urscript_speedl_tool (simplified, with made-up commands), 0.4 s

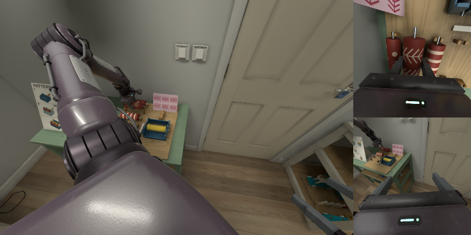R 336 345 67, -29 42 86, 95 2 31, 110. L -294 591 640, 4 97 23, -17 24 -96, 47. Base. Camera 689, 0 75 66, 100 0 0

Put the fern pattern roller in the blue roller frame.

right: speedl(in_tool([0.000, 0.000, -0.001, 0.00, 0.00, 0.00]), a=5)
right: rq_move(0)
left: speedl(in_tool([0.150, 0.122, -0.072, 0.30, -0.01, 0.00]), a=5)
left: rq_move(169)
set_base([0.000, 0.000, 0.000])
